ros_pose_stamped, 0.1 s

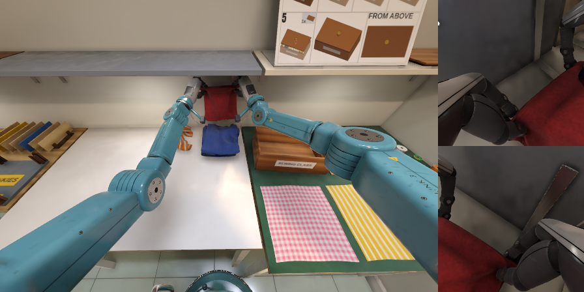R 805 -74 1057, 87 32 -38, 35 13 93, 3, tips 16 35 124, 22 53 126, 3 53 127. L 804 66 1050, 87 -32 -37, -35 13 -93, 3, tips 16 -33 125, 22 -51 126, 1 -50 127. Base. Head 0 46. Camera 159 0 1338, 70 0 -72, 0 -100 0
right_pose: {position: {x: 0.8046, y: -0.0745, z: 1.0566}, orientation: {x: 0.473, y: 0.681, z: 0.458, w: 0.319}}
right_gripper: {position: 0.0026}
right_thumb: {thumb_x: 0.0162, thumb_y: 0.0352, thumb_z: 0.1245}
right_index: {index_x: 0.0220, index_y: 0.0529, index_z: 0.1264}
right_middle: {middle_x: 0.0033, middle_y: 0.0527, middle_z: 0.1268}
left_pose: {position: {x: 0.8041, y: 0.0658, z: 1.0505}, orientation: {x: -0.474, y: 0.680, z: -0.459, w: 0.320}}
left_gripper: {position: 0.0027}
left_thumb: {thumb_x: 0.0161, thumb_y: -0.0333, thumb_z: 0.1253}
left_index: {index_x: 0.0217, index_y: -0.0514, index_z: 0.1260}
left_middle: {middle_x: 0.0013, middle_y: -0.0505, middle_z: 0.1267}
base: {forward: 0.0000, left: 0.0000, turn_left: 0.000}
head: {pan: -0.001, tilt: 0.799}

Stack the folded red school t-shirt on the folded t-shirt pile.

right_pose: {position: {x: 0.8206, y: -0.0742, z: 1.0515}, orientation: {x: 0.475, y: 0.680, z: 0.458, w: 0.320}}
right_gripper: {position: 0.0000}
right_thumb: {thumb_x: 0.0190, thumb_y: 0.0682, thumb_z: 0.1093}
right_index: {index_x: 0.0184, index_y: 0.0287, index_z: 0.1144}
right_middle: {middle_x: 0.0049, middle_y: 0.0400, middle_z: 0.1192}
left_pose: {position: {x: 0.8223, y: 0.0679, z: 1.0426}, orientation: {x: -0.477, y: 0.679, z: -0.456, w: 0.322}}
left_gripper: {position: 0.0000}
left_thumb: {thumb_x: 0.0190, thumb_y: -0.0691, thumb_z: 0.1093}
left_index: {index_x: 0.0181, index_y: -0.0269, index_z: 0.1139}
left_middle: {middle_x: 0.0049, middle_y: -0.0379, middle_z: 0.1196}
base: {forward: 0.0000, left: 0.0002, turn_left: 0.000}
head: {pan: -0.001, tilt: 0.796}
